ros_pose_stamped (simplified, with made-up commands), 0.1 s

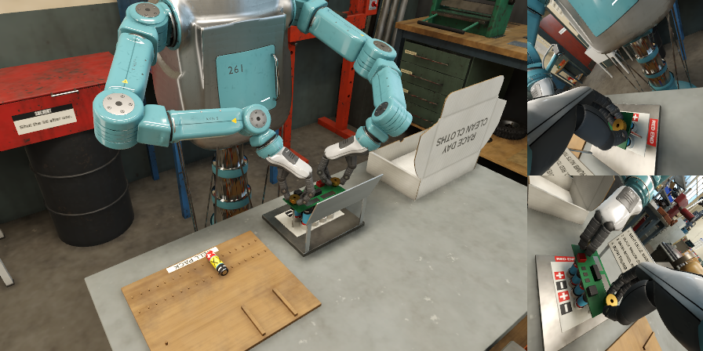R 426 -86 976, 0 0 -100, 85 53 -1, 17, tips 15 31 124, 24 63 125, 6 63 125. L 436 52 975, -1 0 -100, 72 69 0, 18, tips 16 -31 124, 24 -64 125, 6 -63 125. Base. Camera 994 -622 1557, -66 51 -55, 61 79 0
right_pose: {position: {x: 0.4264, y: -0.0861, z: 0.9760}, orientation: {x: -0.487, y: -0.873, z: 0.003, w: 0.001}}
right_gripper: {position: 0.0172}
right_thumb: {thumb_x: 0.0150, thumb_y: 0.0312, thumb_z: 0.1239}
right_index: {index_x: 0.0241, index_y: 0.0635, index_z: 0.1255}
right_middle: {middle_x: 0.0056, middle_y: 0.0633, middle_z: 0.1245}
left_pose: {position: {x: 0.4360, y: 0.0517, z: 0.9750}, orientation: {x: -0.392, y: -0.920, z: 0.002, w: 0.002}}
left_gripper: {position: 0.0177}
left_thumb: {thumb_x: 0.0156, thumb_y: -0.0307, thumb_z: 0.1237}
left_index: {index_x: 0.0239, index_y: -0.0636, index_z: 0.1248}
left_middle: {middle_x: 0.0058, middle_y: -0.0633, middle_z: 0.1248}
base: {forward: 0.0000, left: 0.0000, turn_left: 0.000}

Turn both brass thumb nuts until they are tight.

right_pose: {position: {x: 0.4291, y: -0.0855, z: 0.9761}, orientation: {x: -0.685, y: -0.729, z: 0.000, w: -0.002}}
right_gripper: {position: 0.0021}
right_thumb: {thumb_x: 0.0167, thumb_y: 0.0498, thumb_z: 0.1177}
right_index: {index_x: 0.0222, index_y: 0.0533, index_z: 0.1225}
right_middle: {middle_x: 0.0055, middle_y: 0.0558, middle_z: 0.1214}
left_pose: {position: {x: 0.4362, y: 0.0509, z: 0.9752}, orientation: {x: -0.605, y: -0.796, z: -0.001, w: 0.002}}
left_gripper: {position: 0.0028}
left_thumb: {thumb_x: 0.0158, thumb_y: -0.0468, thumb_z: 0.1187}
left_index: {index_x: 0.0227, index_y: -0.0557, index_z: 0.1223}
left_middle: {middle_x: 0.0057, middle_y: -0.0543, middle_z: 0.1215}
base: {forward: -0.0001, left: -0.0002, turn_left: 0.000}
